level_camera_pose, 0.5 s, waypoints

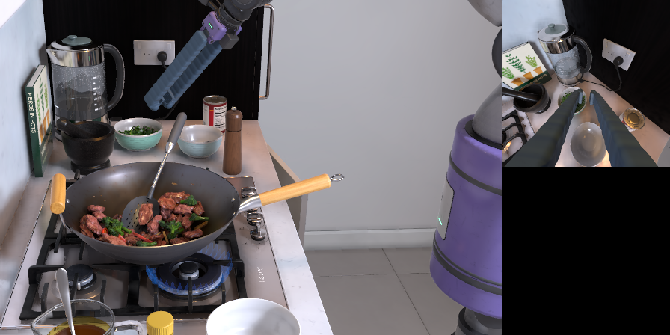R -211 583 1625, -55 77 32, 63 14 76, 24. Camera 702, 2 43 90, 100 -5 0
R447646656445577532563514576024

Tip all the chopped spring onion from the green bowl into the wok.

R446652657
